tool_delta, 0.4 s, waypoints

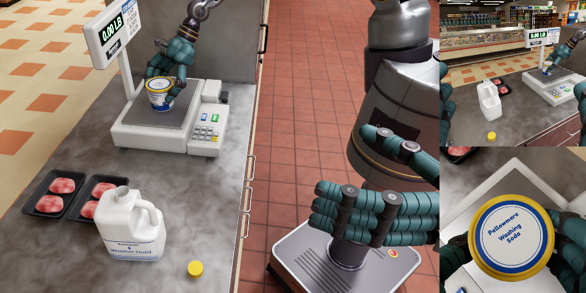R -247 717 1144, -47 81 -35, -60 0 80, 97, tips 0 -66 231, 37 54 234, 0 60 234, -37 51 234. L 237 406 391, -81 7 59, 59 3 81, 202, tips 0 120 232, 37 -117 234, 0 -117 234, -37 -117 234. Camera 921, 0 67 74, 100 0 0

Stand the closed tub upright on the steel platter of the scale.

R495500506500500500485t500519497i500488498m500489499r500489498 L500500499500500500500
